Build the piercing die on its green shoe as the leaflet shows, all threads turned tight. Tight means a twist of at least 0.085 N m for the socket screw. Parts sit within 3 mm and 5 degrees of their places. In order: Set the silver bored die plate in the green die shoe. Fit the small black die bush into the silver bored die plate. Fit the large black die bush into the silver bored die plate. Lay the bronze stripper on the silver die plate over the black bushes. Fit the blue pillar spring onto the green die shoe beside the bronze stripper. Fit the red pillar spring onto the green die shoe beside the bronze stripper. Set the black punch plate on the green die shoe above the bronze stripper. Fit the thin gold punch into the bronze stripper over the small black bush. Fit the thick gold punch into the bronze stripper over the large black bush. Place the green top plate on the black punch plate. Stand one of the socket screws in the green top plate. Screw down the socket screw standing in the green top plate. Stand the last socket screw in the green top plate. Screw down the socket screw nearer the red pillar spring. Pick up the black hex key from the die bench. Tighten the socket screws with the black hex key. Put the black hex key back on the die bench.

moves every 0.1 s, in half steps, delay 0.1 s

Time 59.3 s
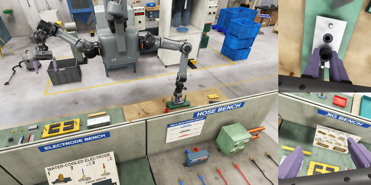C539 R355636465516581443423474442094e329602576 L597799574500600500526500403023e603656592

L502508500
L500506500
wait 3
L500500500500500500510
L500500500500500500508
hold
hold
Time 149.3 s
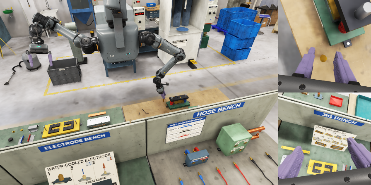C539 R351626467514581442421474445094e329593579 L566794587541590489474500403041e592672592

hold
hold
L500510498
L500518498
L500520500
L502516502
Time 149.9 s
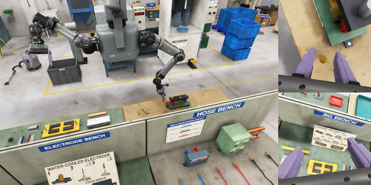C539 R351626467514581442421474445094e329593579 L566797587541591489474500403041e590673591

L500510500
hold
hold
L500498500498500500460
hold
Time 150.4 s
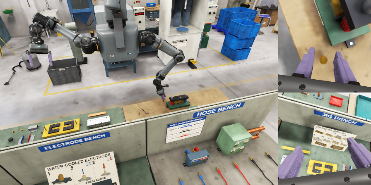C539 R351626467514581442421474445094e329593579 L566799587541591489474500403041e590674591

hold
hold
hold
hold
hold
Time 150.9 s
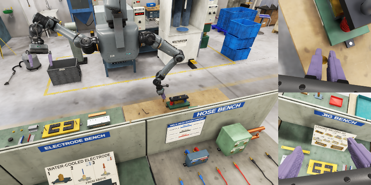C539 R351626467514581442421474445094e329593579 L566798587541590489474500403015e590674591

hold
L500484500
L500466500
L504440500
L508420499
L515406494
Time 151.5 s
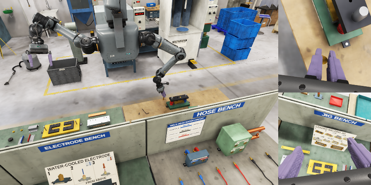C539 R351626467514581442421474444094e329593579 L566786587541591489474500403015e595666593

L524402489
L542408485
L559422477
L577450467
L589474463
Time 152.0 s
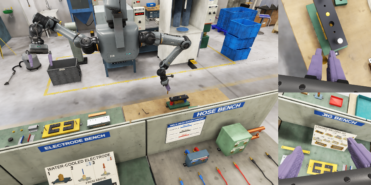C539 R351626467514581443421474444094e329593579 L580764581541590489474500403015e602640599

L595494464
L589508467
L568522474
L540530485
L517528494
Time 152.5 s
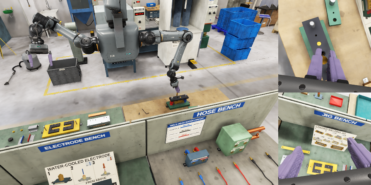C539 R351626467514581442421474445094e329593579 L600768574541590489474500403015e602633600

L504520497
hold
hold
hold
L500508502
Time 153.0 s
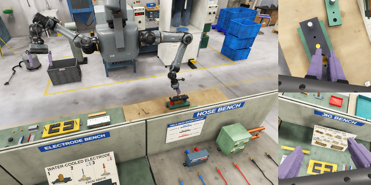C539 R351626467514581442421474445094e329593579 L600770573541590489474500403015e602636599

L500516500
L500514500
L500508500
L500508500
L500508500
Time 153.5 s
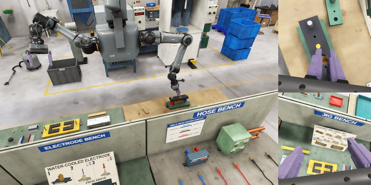C539 R351626467514581442421474445094e329593579 L600774573541590489474500403015e602639598

hold
hold
hold
L500510500
L500520500
L500524500
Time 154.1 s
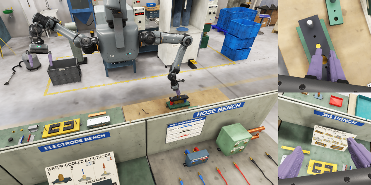C539 R351626467514581442421474445094e329593579 L600776574541590489474500403015e602641597

L500524500
L500524500
L500522500
L500520500
L500518500
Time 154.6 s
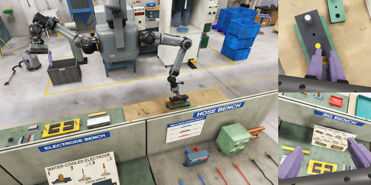C539 R351626467514581442421474445094e329593579 L600782573541590489474500403015e601647594

L500512500
hold
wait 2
L500500500500500500510
L500500500500500500509
hold
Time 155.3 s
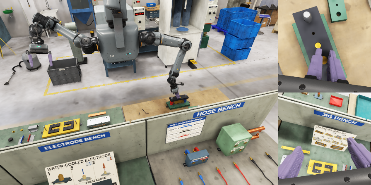C539 R351626467514581442421474445094e329593579 L600784573541590489474500403015e601648594

hold
hold
hold
L502492500500498500500
L504478499500496498500
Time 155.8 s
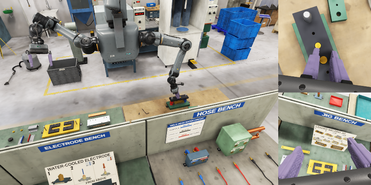C539 R351626467514581442421474445094e329593579 L600784573541590489475500403024e601648594

L519466494500488498524
L540458489499478496500
L563452484499470494500
L573452479501466494500
L579454478500464496500
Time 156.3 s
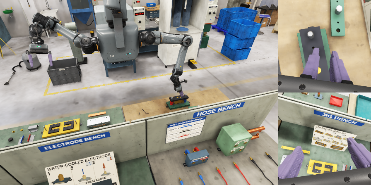C539 R351626467514581442421474444094e329593579 L613772570546589498496500400040e603638596

L584454476501462494500
L583456478501462494500
L582458476503462494500
L583460478503462494500
L584462474503462494500
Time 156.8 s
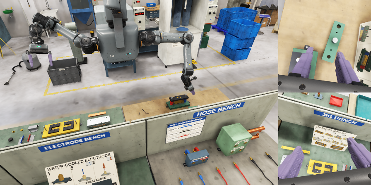C539 R351626467514581442421474445094e329593579 L636760564548586516532500405048e603636594

L581468478503464494500
L575476477503468494500
L557490483504474497500e501524458
L534508488502484496500
L517512494500492498500
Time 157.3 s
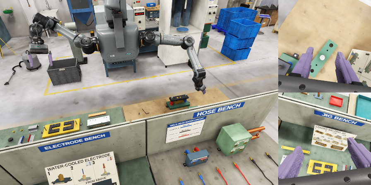C539 R351626467514581442421474445094e329593579 L653756559546584530556500417048e604642584

L504510502
hold
hold
hold
R500502500 L500502500
R500510500e500512500 L500512500e500512498
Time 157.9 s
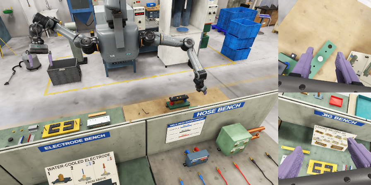C539 R351627467514581442421474445094e329593579 L654757559545584531557500418048e604643583

R500524500e500526500 L500524500e500526498
R500536500e500536500 L500536498e500538500
R500544500e500542502 L500544500e498544498
R500552500e498546502 L498550500e499548494
R500546500e498544502 L500546500e499544496
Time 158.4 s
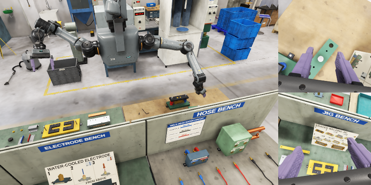C539 R351637467514581442421474445094e329603579 L654768559545584531557500418048e603654583

R500540500e500540500 L500540500e500540498
R500538500e500540500 L500538500e500540500
R500540500e500540500 L500540500e500542500
R500540500e500540500 L502540502e500542500
R500540500e500540500 L500540500e500542498
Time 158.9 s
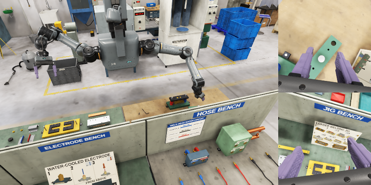C539 R351649467514581442421474445094e329614579 L654779559545584531557500418048e603665582

R500540500e500540500 L500538500e500540498
R500538500e500538500 L500538500e500540500
R500536500e500538500 L500536500e500540500
R500538500e500538500 L500538500e500540498
R500540500e500538500 L500540500e500540498
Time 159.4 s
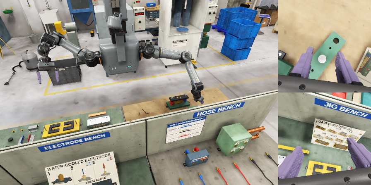C539 R351659467514581442421474445094e329625579 L654790559545584531557500418048e603676583

R500538500e500538500 L500538500e500540498
R500530500e502536500 L500530500e502536502
R502520500e504528499 L500518500e501526506
hold
L500502500
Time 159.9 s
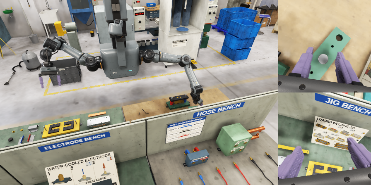C539 R351666467514581442421474444094e329633579 L654796559545584531557500418048e604683584

R498500500
hold
hold
L500512500
L500524500
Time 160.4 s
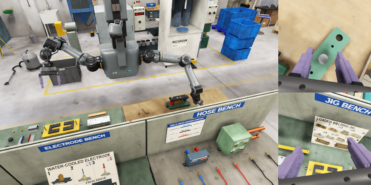C539 R351666467514581442421474445094e329632579 L654797559545584531557500418048e604683583

L498532500
L500532500500500498500
L500526500
L500518500
L500510500
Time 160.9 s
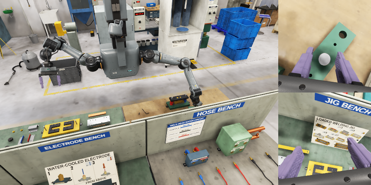C539 R351666467514581442421474445094e329632579 L654805559546583531557500418048e602688579

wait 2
L500500500500500500460
L500500500500500500460
L500500498500500500460
hold
L500500500500500500460
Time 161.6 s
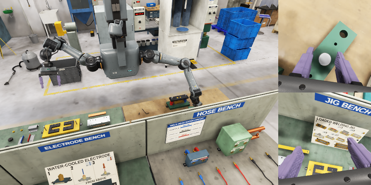C539 R351666467514581442421474445094e329632579 L654805559546583531557500418033e602689579

hold
hold
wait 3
L500484500500502500500
L500468500500508500500
L508446497500524500500
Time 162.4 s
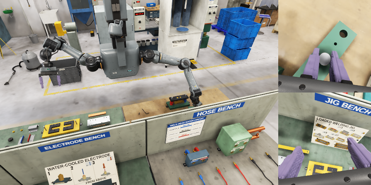C539 R350666467513581442421474445094e329633579 L653804559545584530555500417024e603686581

L509426493500540498500
L505418495500550498500
L500420496500556498500
L498422498500558498500
L496420500500558498500
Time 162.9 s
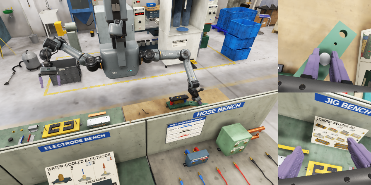C539 R350666467514581442421474444094e329632579 L653787557554584508515500401024e602667601

L492420499500556498500
L488420500500556498500
L481424504500558498500
L477424507500560498500e462434550
L470428512498558498500e458438545
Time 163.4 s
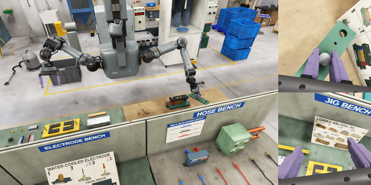C539 R351666467514581442421474445094e329632579 L648768558550584478460500408024e594647617

L464434514498558498500e457440539
L455442521498558498500
L449450524498558498500
L444462529498558498500
L440472531498558498500
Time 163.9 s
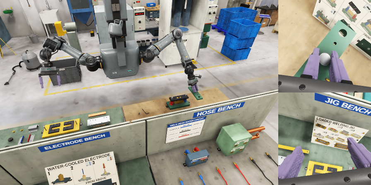C539 R351666467514581442421474444094e329632579 L635755564530584455417500444024e583632625

L437482533498558498500
L437488533498558500500
L437494534498558500500
L437500536498560498500
L437506538498560498500e508498485
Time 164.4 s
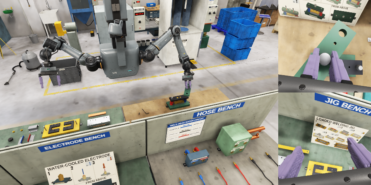C539 R351666467514581442421474445094e329632579 L617754573502583445400499496024e581627623

L437512536500558500500e512502481
L441522535500558500500
L448532532498558500500
L460540527498554500500
L473544521500548500500
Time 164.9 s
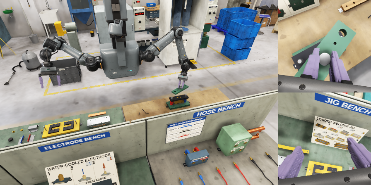C539 R351666467514581443421474445094e329632579 L600762583472583452414500550024e589632615

L486536512500538502500
L495522505498526502500
L502506502498512500500
hold
L504492502500500500500
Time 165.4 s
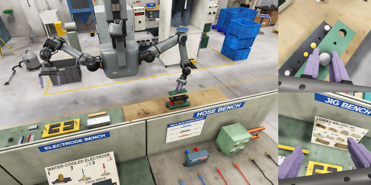C539 R351666467514581442421474445094e329632579 L597771585460583461429500571024e594638610

hold
hold
hold
L506490501
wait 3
L508492487
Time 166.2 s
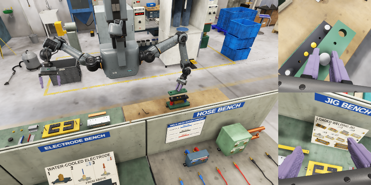C539 R351666467514581442421474445094e329632579 L597770585461583461429500571024e594638610

L512494469500502500500
L518496454498506500500
L518498452498506500500
L512502467
L506508485
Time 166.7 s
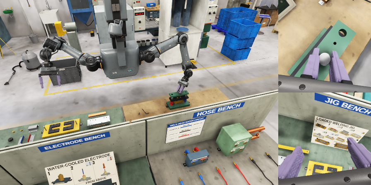C539 R351666467514581442421474445094e329632579 L600772575459583462432500573024e596640607

L504514499500500500500
L506518501
L504518500
L504514500
L504504500
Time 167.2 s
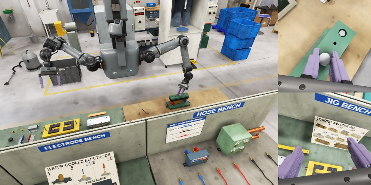C539 R351666467514581442421474445094e329632579 L600778574459583462432500573024e598646606

L504496500
hold
hold
L502502500500500500510
L502502500500500500507
hold
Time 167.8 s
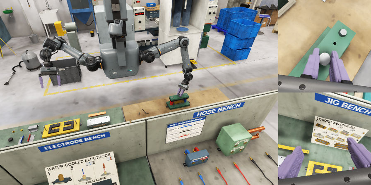C539 R351666467514581442421474445094e329632579 L600779574459583462432500573024e598647606

hold
L498492502
L498474500
L493460491500498498500e484462512
L480456479502496496500
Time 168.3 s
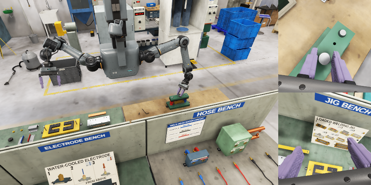C539 R351666467514581442421474445094e329632579 L601775574460583462432500573031e597642607

L461468459505494495500
L443492440509490493500
L432510431509488493503
L428520429509488493500
L430522429509490493500
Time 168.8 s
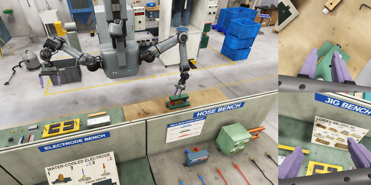C539 R351666467514581442421474445094e329632579 L587772559468588465426500567031e596639607

L433522427509490491500
L432524429509488491500
L432524429509488493500
L432524429509488493500
L432524429509488493500
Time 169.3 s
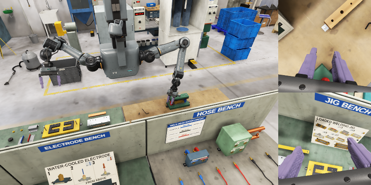C539 R351666467514581442421474445094e329632579 L568779540478593470419500559034e601656601

L430524429511490493500
L430524429511490493500
L432524429509488493500
L432524431511488493500e486624418
L430524431511488493500e474618402
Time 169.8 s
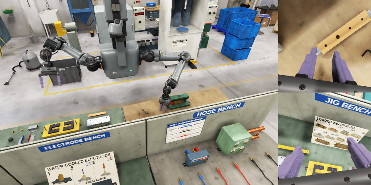C539 R351666467514581443421474445094e329632579 L549785520487596477413500549034e602689585

L430524429511490493500
L430524431513490496500
L430524431511488495500
L430524433511488493500e437548377
L430524433513488494500e436514363
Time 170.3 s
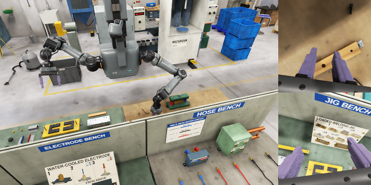C539 R351666467514581443421474445094e329632579 L530792501493599486408500540034e588712554

L432524429511488495500e434494369
L432528431511490495500e429486378
L435530437511490495500e421482389
L441532440510490497500e420494415
L455534454508492499500
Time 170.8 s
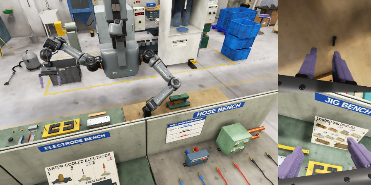C539 R351666467513581442421474445094e329632579 L512800482499600496405500530034e567709523

L473534476506494499500
L489526493
hold
hold
L500500498
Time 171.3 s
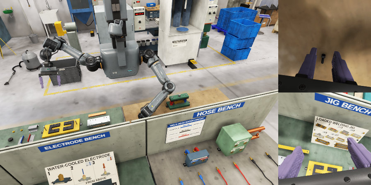C539 R351666467514581442421474445094e329632579 L506806477500600500404500526034e561712519

hold
hold
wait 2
L498500502
hold
hold
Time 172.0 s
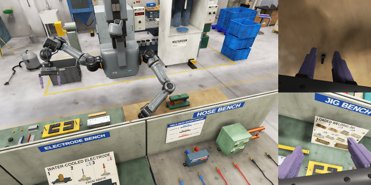C539 R351666467514581442421474445094e329632579 L506806477500600500404500526034e561712519

hold
L502512502500494500500
L505522507500488500500
L503524506
L502520502
L500512498
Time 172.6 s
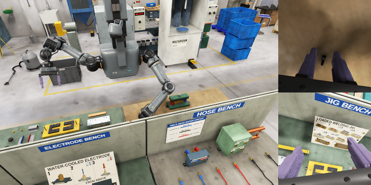C539 R351666467514581442421474445094e329632579 L507811478500600500402500521034e560714521

hold
hold
L500500500500500500466
hold
hold
hold
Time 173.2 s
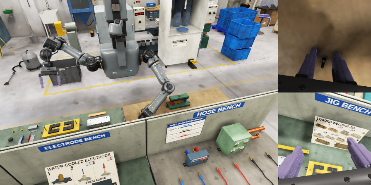C539 R351666467514581442421474445094e329632579 L507812478500600500402500521023e560714521

hold
hold
hold
hold
L500488500
L500472500
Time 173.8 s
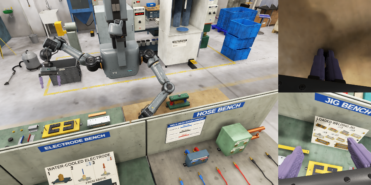C539 R351666467514581442421474445094e329632579 L507811478500600500402500521009e560714521

L500458500
L500450500e512470487
L500454500e510462481
L500466498e508464481
L500484500e503480488
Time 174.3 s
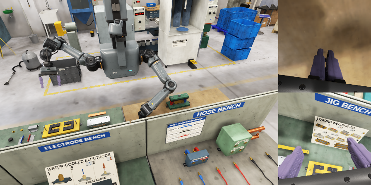C539 R351666467514581442421474444094e329632579 L507799478500600499402500521009e563706517

hold
hold
hold
B497500505
B490501518
B482502535
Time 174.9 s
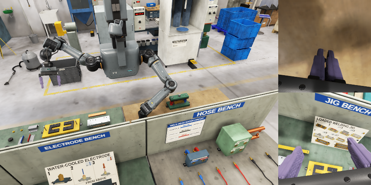C539 R352666467514581443422474444094e329632577 L508799479500600500402500520009e564705521

L501500506 B474503550
B469503559
B469502560
B473502553
B480502540
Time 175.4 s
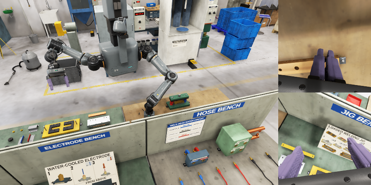C539 R372666463525581447434474429094e327632566 L522799506500600500400500500009e570705559

B489501522
B494501511
B492504517
B483507534
B475510550
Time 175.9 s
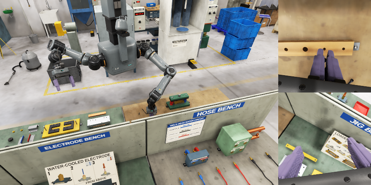C539 R382666462530581449441474423094e329632561 L528798518500600500400500491009e571705577

B471511558
B470511559
L500500498 B474510552
B481507538
B490504520
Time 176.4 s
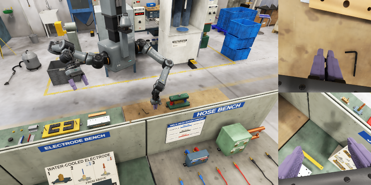C539 R407666466540581457458474413094e334632552 L538799552500600500404500471009e569705615

hold
hold
hold
hold
hold
